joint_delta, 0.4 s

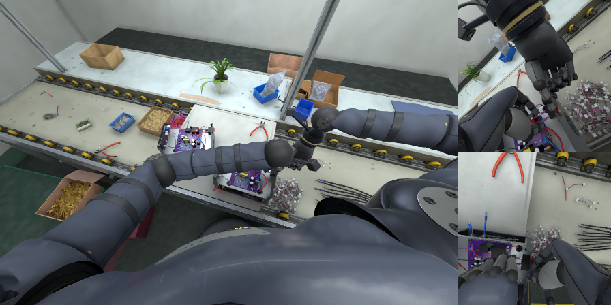R joints 70 82 -97 124 94 -68 99, 302 -256 206, -44 72 -54, 24 -49 -84, 0, tips 15 38 124, 16 54 125, 6 44 74, -10 40 66, -21 39 60. L joints 52 -13 -86 96 27 -98 68, 326 -211 199, -13 12 -98, -86 48 17, 6, tips 16 -31 124, 15 -61 125, 6 -43 74, -10 -40 65, -22 -39 59. Torso joints 760. Base. Head -13 60. Camera 116 -16 730, 49 -11 -86, -23 -97 0

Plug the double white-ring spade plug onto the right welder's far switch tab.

R500499500500500500500500t500500500i500500500m500500500r500500500l501500500 L508503500504522490513498t499499500i500501500m500500500r500500501l500500500 B500500500
